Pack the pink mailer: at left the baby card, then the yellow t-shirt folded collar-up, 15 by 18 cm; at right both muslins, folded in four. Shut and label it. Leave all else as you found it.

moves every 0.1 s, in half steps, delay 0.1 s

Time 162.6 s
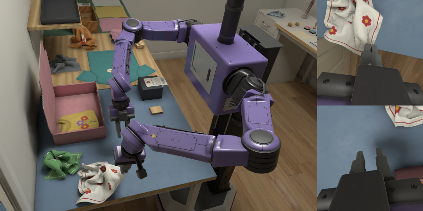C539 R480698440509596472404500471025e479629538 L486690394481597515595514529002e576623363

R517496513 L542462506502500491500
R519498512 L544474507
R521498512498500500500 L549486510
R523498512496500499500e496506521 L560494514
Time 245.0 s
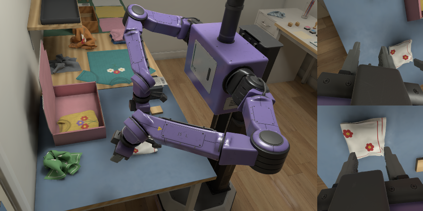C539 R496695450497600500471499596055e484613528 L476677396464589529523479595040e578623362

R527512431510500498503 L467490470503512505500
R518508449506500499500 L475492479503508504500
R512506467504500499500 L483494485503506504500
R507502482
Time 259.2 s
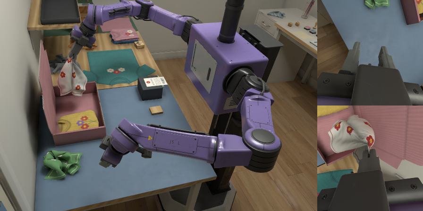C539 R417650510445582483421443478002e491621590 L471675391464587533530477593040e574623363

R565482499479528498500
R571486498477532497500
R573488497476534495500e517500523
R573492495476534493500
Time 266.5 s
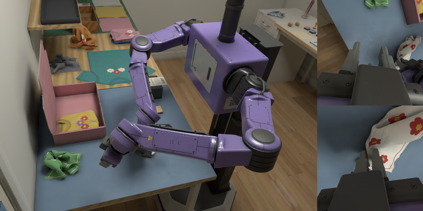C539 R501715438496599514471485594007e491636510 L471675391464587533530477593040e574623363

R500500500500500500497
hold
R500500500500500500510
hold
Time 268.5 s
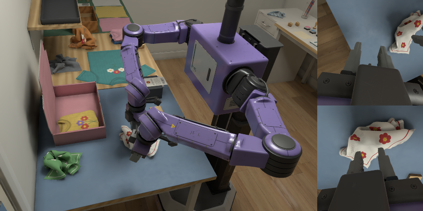C539 R490700450502600499437502578033e480632533 L496682405476595521523484596036e587624361

R461494541495454497500e490518551 L552528563491496486500
R463494538497454496500e493518544 L548526564491498486500
R467496537497456496500e494518542 L543528563491498487500
R470498533500458498500e496510531 L539528561492498489500
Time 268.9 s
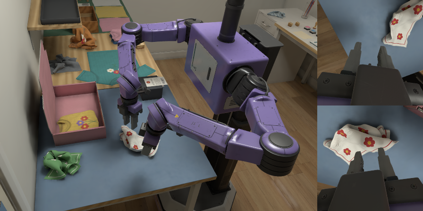C539 R484699457504600497418505556033e479635542 L505687416484598515520488597036e583623362

R477500527500460500500e498512529 L536528564492496489500
R478502523500460502500e499512516 L531530569492498489500
R480508520500460502500e500516520 L528534576492498489500
R480512520500458502500e501518514 L523538583492498489500
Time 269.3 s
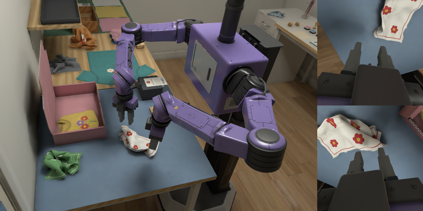C539 R480699461504600498406505534033e479637546 L511693428490599509518492598036e573621364

R482516520501458504500 L520538588492496489500
R481518518501460504500 L516538591492496489500
R485518515501462506500 L516538587492498491500e393494555
R487518515501466504500 L512534579492498491500e403502557
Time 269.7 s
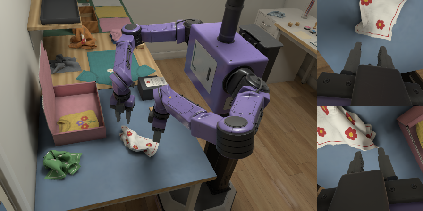C539 R476702465503600500400503509033e479640549 L515700444497600503515497599036e554618372

R488516513501470504500 L510530569494498493500
R491512508500478502500 L507522552
R495508505500486502500 L505514536498500498500
R498504502500492502500 L504506520500500498500
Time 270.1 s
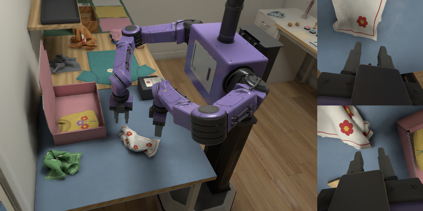C539 R475705467501600500400501494033e479642550 L516705454500600500514500599036e542619380

L502502508
R500500500
hold
hold
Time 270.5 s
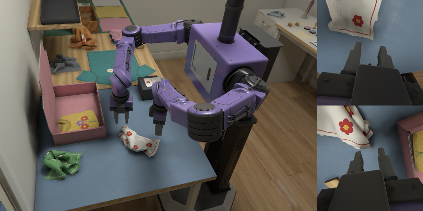C539 R474705467500600500400500492033e479642550 L516705455501600500514500599036e541619381

R498522498500502498500 L499524504498492500497
R496548499500504498500e506530499 L496548509496482501496
R494572499499506496500e509544494 L495572513496474501500e465536528
R494578499499508496500e511546494 L493576514496472501500e465544530
R496562499e509534494 L496562509498480500500
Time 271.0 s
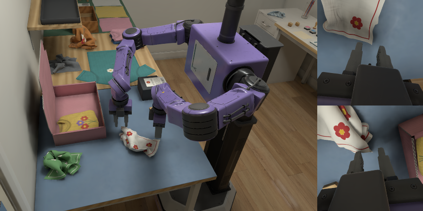C539 R474714466502600500400502494033e480648549 L515714457501600498503502600032e536624386

R498540498 L499540504498490500500
R500520498500500500500 L502520502
R502514500 L502512502
L500508500
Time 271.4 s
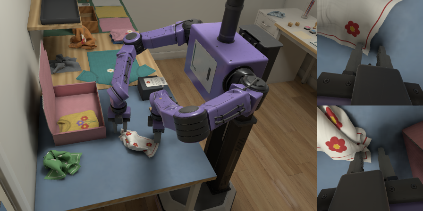C539 R473721466503600500400503496032e481651548 L515721458501600497496503600032e534627388

R500508500 L498506500
hold
hold
hold
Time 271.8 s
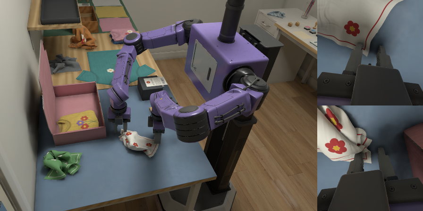C539 R473721466503600500400503496032e481651548 L515721458500600497496503600032e533627388

R500506500500500500496 L500504498500500500496
R502506502
R502506502500500500495 L499504496500500500492
R504506501 L499504494
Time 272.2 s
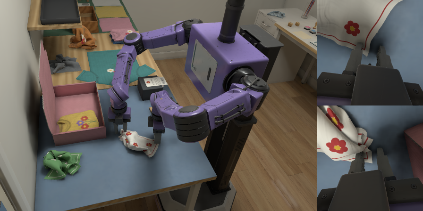C539 R474721466504600499400504496024e481651548 L515721458500600497496503600027e533627388

R504508501502500500496 L500504492500500500493
L500504492
R504508501502500498496 L500506492498500498496
R506508501 L500506492
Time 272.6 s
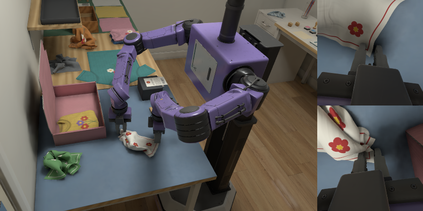C539 R475721466504600500400504496016e481651548 L515721456500600496496504600016e534627387

R506508501502500498495 L498506492498500498495
R506508501502500498500 L498506492498500498500
R506508501502500498497 L500506492498500498497
R506508501501500496500 L500506492496500499500
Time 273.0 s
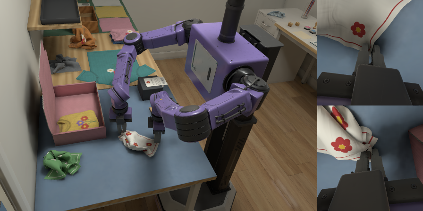C539 R476721466506600500400506496006e481651548 L515721456500600495496505600006e534626387

R506508501501500496497 L500506492496500499497
R506508501501500496500 L500506492
R506506501 L500506492
R506506501 L501506494498500500500
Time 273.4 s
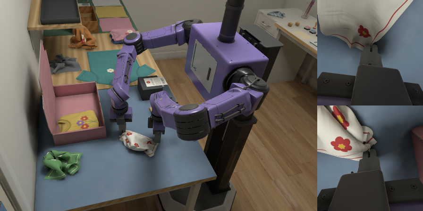C539 R476721466508600500400508496002e481651548 L515721455500600493496507600002e534626388

hold
hold
hold
hold
R502494500500500502500e500502502 L501492496504502499500
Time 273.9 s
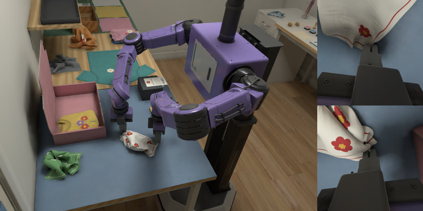C539 R477721466508600500400508496002e481651548 L515721454500600492496508600002e533625388

R504480501501498506500e497492507 L501478494506504499500
R504460501500496510500e494478509 L500458492510506500500
R506444501501496514500e491468508 L500446492512508500500
R509440502498496513500e492466510 L502442491512510500500
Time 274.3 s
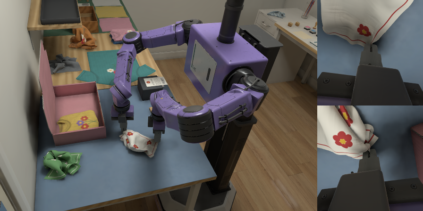C539 R477715467502600500400502495002e480648550 L515715453500600497499503600002e538623383

R509444504498496509500e494472511 L500444488513514502500
R507448507495496507500 L501448484511520502500e547488462
R509450506493494506500 L500448480509526502500e550490463
R512450508491494506500 L501450475509532502500e552494465
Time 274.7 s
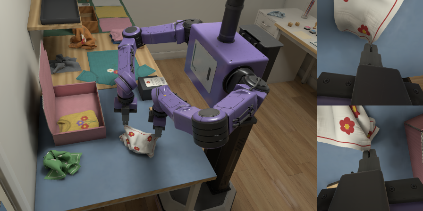C539 R479706467497600497400497492002e479644553 L515705450499600504511496599002e547620376

R514448507491494504500 L501450473507536505500e554492466
R514448507488494502500 L500450471507538505500e553494471
R514450507488492502500 L502450471505538505500e554496473
R516450507488492502500 L502450471505538505500
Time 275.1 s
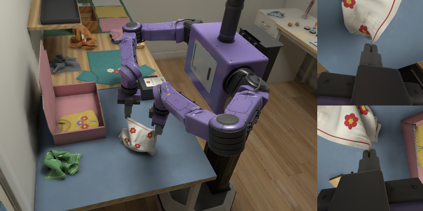C539 R481696469495599490401494488002e479640558 L515696445498600509533492594002e557619370

R516452507490492502500 L500450471503536505500
R517450505492494502500 L501452473502534508500
R519452504492494502500 L501452473502532510500
R521454504493494504500e501484514 L503454473502532510500
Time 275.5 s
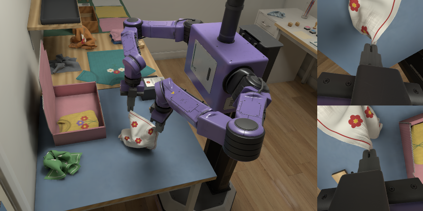C539 R484687470494599484402492484002e479636562 L516687440495599512553492585002e566618366

R522454506493492504500e502488518 L502454471502532510500
R524454505492492502500 L502456471502532512500
R524454505492492502500 L500456471502532512500
R523454503492494502500 L501456473502530512500
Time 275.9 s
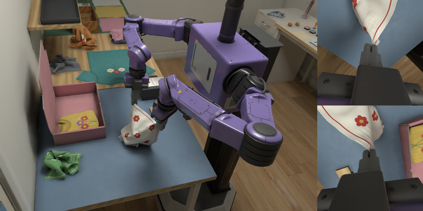C539 R489679471493597479403489480002e480633565 L516679435491598515569495572002e576618363

R524454505494494501500 L501454475500530512500
R524454505494492501500e502484512 L499454476501530514500
R526454505494492501500e502486510 L500454478503532514500
R524452505494492501500 L498452478503532514500
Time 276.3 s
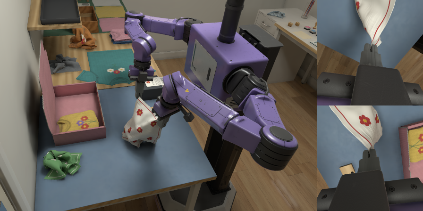C539 R493671471493596474404487477002e480630567 L516671431486597519582501558002e584619362

R524450505494494501500 L496450478501532514500
R524446505492492500500 L494444479499532516500
R526442505492492500500 L492442481499534516500
R522446506494492499500e504482507 L493446485499530515500
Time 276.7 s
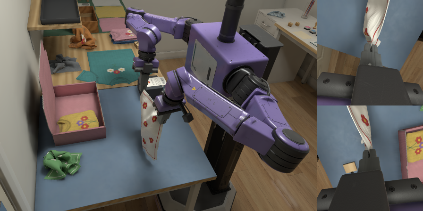C539 R497661472494595470405485473002e481625569 L515661427481596523591509540002e590620362

R517456505496494499500 L493458487498524513500
R509476502 L496476493498514509500
L497490496499508504500
R500498500
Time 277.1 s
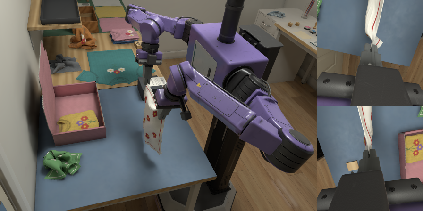C539 R499655473495594468405485471002e481623570 L514656425478595524595515529002e591620362

hold
hold
hold
hold
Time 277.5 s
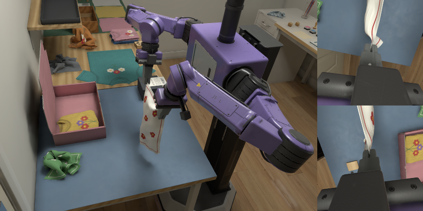C539 R499655473495595468405485471002e481623569 L514656425478594524595515529002e591620362

hold
hold
hold
hold
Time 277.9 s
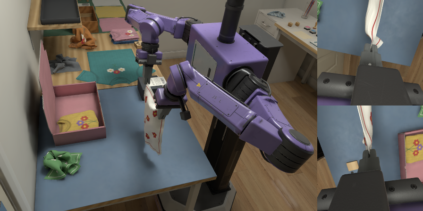C539 R499655473496595468405485471002e481623569 L514656425478595524595515529002e591620362

hold
hold
hold
hold
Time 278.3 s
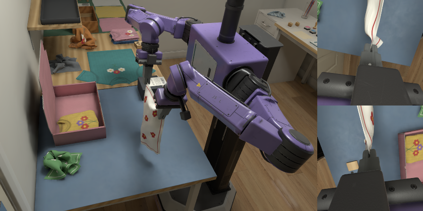C539 R499655473496595468405485471002e481623569 L514656425478595524595515529002e591620362

hold
hold
hold
hold
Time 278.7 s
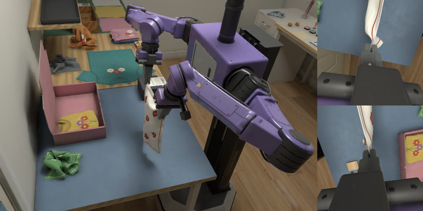C539 R499655473496595468405485471002e481623569 L514656425478595524595515529002e591620362

hold
hold
hold
hold
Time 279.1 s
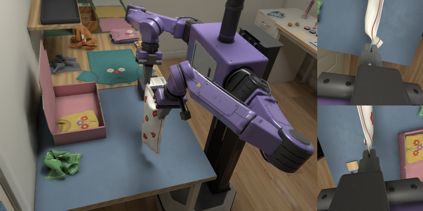C539 R499655473495595468405485471002e481623569 L514656425478595524595515529002e591620362

hold
hold
hold
hold
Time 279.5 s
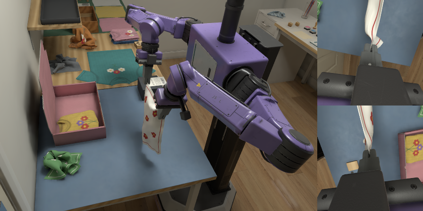C539 R499655473496595468405485471002e481623569 L514656425478595524595515529002e591620362

hold
hold
hold
hold
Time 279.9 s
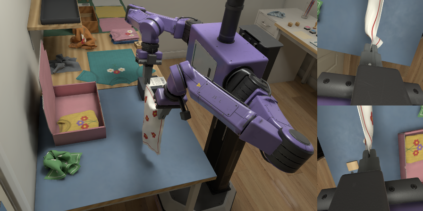C539 R499655473495595468405485471002e481623569 L514656425478595524595515529002e591620362

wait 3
R499522504500500498500 L501522496501500496500
R496544509501500496500 L500544492503500493500
R489558506502500491500 L494558489502500491500
R482556500502500491500e499540506 L485556489503500493500
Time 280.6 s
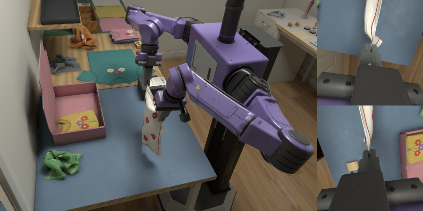C539 R499660474497595468405487471002e481627571 L514660425480595525595512529002e591622362

R470552494502500491500 L473550487501500494500
R461550490503500493500 L463548487501500494500e465508499
R451546488503500493500 L452546485501500494500
R446544485 L447546482501500494500
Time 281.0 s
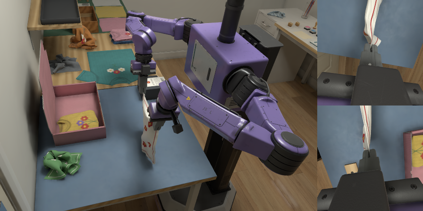C539 R494669472502595469405493470002e481633571 L509669423485595526595507529002e586623362

R446544485502500498500e499534486 L447546482
R448548484 L449548482500500498500
R448552484 L449552482
R446556485500500500500 L447556480
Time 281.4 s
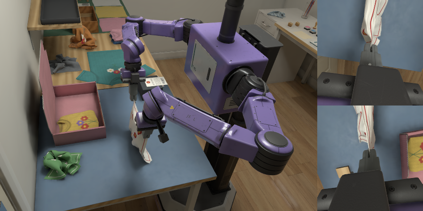C539 R485678469504595470405495470002e481639568 L500678420487595527596504529002e578624362

R446558485 L445558483
R448556486e503536483 L447554482
R457546488 L458546486
R470532492 L471532490
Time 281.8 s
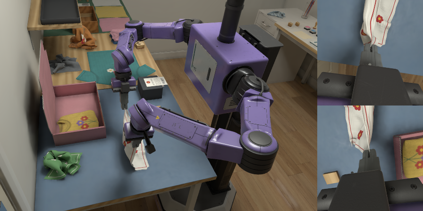C539 R475688467505595470405496470002e481645566 L490688417488595527596504529002e570626364

R483516497 L484518493
R492506500
hold
hold
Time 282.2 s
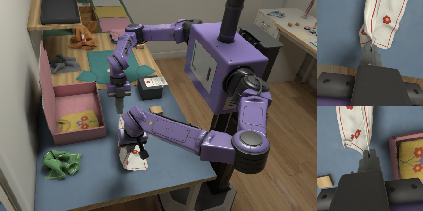C539 R472691466505595470405495470002e481646565 L487691416487595527596505529002e569626364

hold
R492492500 L493492493
R485484499 L485486487
R477480497 L474484483
R470482494 L467488480e481502506
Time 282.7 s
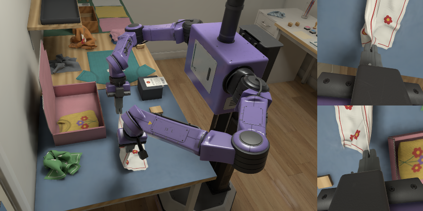C539 R471690465504595470405495470002e481645564 L486690415487595527596505529002e568626365

R466492493501500504500 L463496477498500502500
R464500493499500506500 L461504477497500505500
R466506495498500509500 L463508479495498507500
R471508496 L470510484495498507500
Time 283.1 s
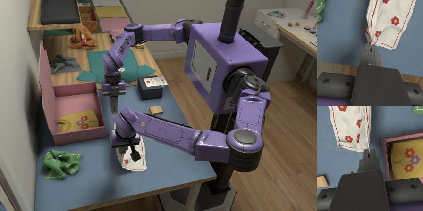C539 R466689463503595469405493470002e480645562 L479690412486595527596506529002e564626366

R480506500499502506500 L483506487
L492502491496500503500
hold
hold
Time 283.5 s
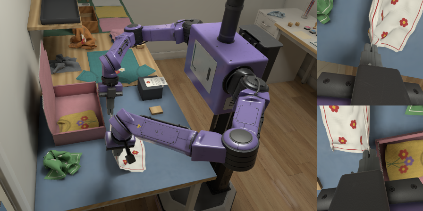C539 R463690462500595468405490471002e480645562 L476691411483595526595509529002e563627366

L501498496498500500500
hold
R499498504
R509500504507504505500e499500496 L509500496495502503500
R524504505512510510500 L520502500489506504500
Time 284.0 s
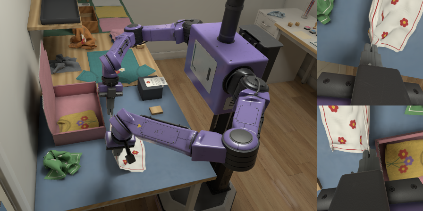C539 R463690463500595468405490471002e480645562 L476691411483595526595510529002e563627366

R542510506517514515500 L534506507483510508500
R555512507519518521500 L545508511480512510500
R559514508514516520500e496486480 L549510512484510511500
R557516509508510517500 L548512513488508511500
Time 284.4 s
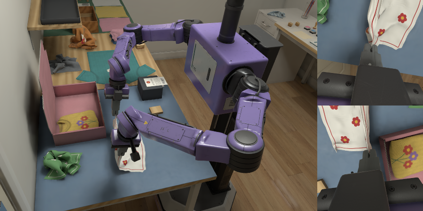C539 R470692463488597478404483478002e480642559 L482693413479596518596517522002e568626364

R553522510503504514500 L543518512494504509500
R549528510500502512500 L541526512496502509500
R545532509500500510500 L541534510498500511500
R545536509498500509500e504520501 L540538508498500511500
